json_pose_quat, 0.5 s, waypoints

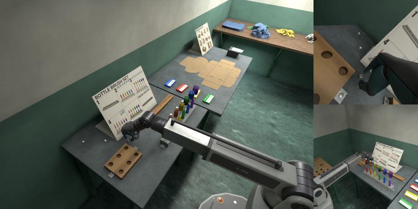R 815 120 29, 0 -1 -100, 98 17 0, 8, tips 15 28 122, 15 67 123, 6 36 87, -8 31 78, -18 32 70. Base. Camera 353 583 874, 39 -64 -66, -82 -57 6
{"arm": {"position": [0.815, 0.120, 0.029], "rotation": [0.001, 0.643, 0.766, -0.003], "gripper": 0.008, "thumb": [0.015, 0.028, 0.122], "index": [0.015, 0.067, 0.123], "middle": [0.006, 0.036, 0.087], "ring": [-0.008, 0.031, 0.078], "little": [-0.018, 0.032, 0.070]}, "base": [0.000, 0.000, 0.000]}

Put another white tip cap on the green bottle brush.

{"arm": {"position": [0.814, 0.123, 0.015], "index": [0.016, 0.066, 0.123], "little": [-0.018, 0.032, 0.071]}}
